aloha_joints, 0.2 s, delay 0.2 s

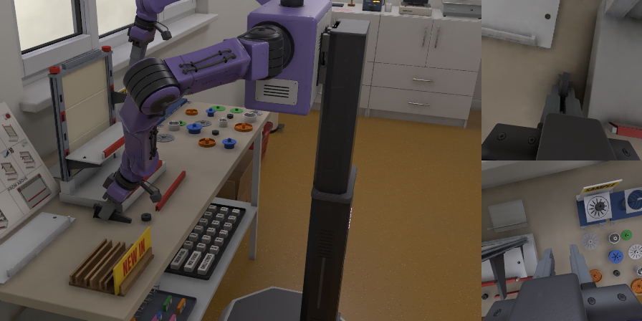R joints 122 35 53 94 -58 -73 72, 595 -182 1072, 29 -1 -96, -1 -100 1, 27. L joints 88 58 39 110 -153 -44 114, 469 303 778, 52 0 -85, 1 -100 0, 11. Torso joints 823. Base. Camera -199 1437 1521, 23 -88 -41, -96 -27 3
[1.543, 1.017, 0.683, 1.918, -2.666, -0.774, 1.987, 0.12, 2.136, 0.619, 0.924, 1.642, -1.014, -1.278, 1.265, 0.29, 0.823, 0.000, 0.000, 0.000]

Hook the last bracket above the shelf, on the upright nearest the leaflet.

[1.694, 1.096, 0.636, 2.033, -2.541, -0.816, 1.875, 0.00, 2.137, 0.620, 0.924, 1.644, -1.015, -1.278, 1.266, 0.29, 0.823, 0.000, 0.000, 0.000]
